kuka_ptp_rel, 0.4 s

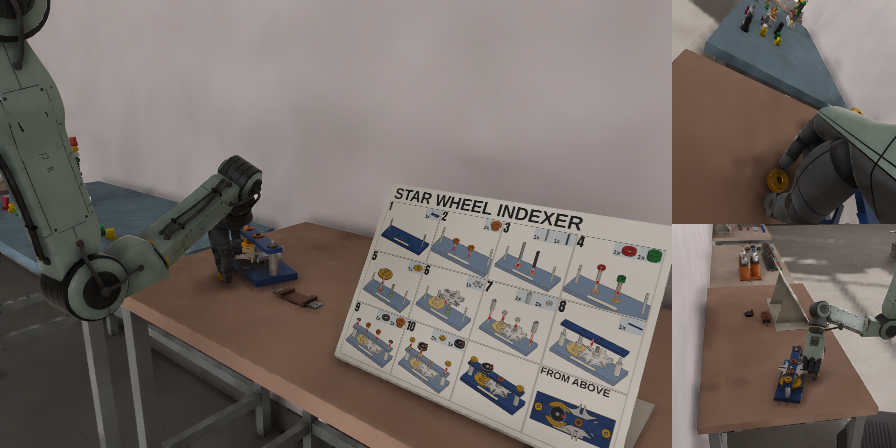R joints -23 5 111 32 -95 -53, 438 276 23, 1 0 -100, 10 100 0, 22, tips 20 27 148, 20 85 150, 8 53 90, -13 48 79. Torso joints 677. Base. Camera 107 -821 442, 47 84 -27, 87 -49 -1

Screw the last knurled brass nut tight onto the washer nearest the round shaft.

PTP_REL {A1 0.80, A2 3.71, A3 -5.47, A4 4.36, A5 -6.18, A6 -11.92}
GRIP(22.1)
